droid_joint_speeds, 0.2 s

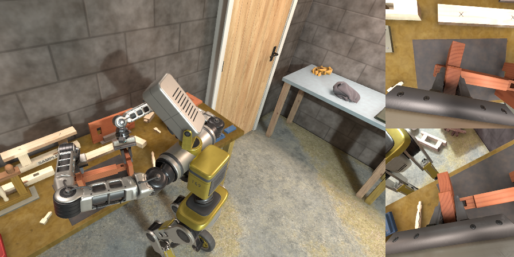R joints 98 2 -101 79 -50 76 -82, 345 106 123, -44 23 -87, 47 88 0, 22. L joints 116 66 -120 104 -81 67 6, 469 310 120, 21 -16 -96, -47 -88 4, 22. Torso joints 356. Base. Camera -378 658 1084, 41 -65 -63, -80 -59 8

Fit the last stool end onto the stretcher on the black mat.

[-0.03, -0.07, 0.00, -0.11, -0.01, 0.02, -0.03, 0.89, -0.01, 0.01, 0.00, 0.06, -0.03, -0.02, 0.06, 1.00, 0.000, 0.000, 0.000, 0.00]
